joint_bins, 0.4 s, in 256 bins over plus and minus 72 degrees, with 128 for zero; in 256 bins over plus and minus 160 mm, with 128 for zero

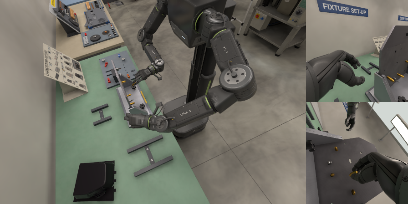R joints 36 22 -94 107 -61 -74 64, 451 42 1030, 89 -8 -46, 41 59 70, 4, tips 13 31 104, 20 48 105, 5 47 105, -8 36 47, -18 35 43. L joints 92 72 -124 89 15 29 105, 538 307 1095, 11 -69 -71, -92 19 -33, 30, tips 12 -18 104, 20 -61 106, 5 -61 106, -8 -34 56, -18 -33 50. Torso joints 889. Base. Camera 522 691 1701, -14 -56 -82, -92 38 -11

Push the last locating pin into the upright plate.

119 103 135 92 91 138 134 0 128 128 128 128 128 128 128 128 128 128 128 128 128 128 128 128 128 128 128 128 128 128 96 128 128 128 128 128 128 128 128 128 128 128 128 128 128 128 128 128 128 128
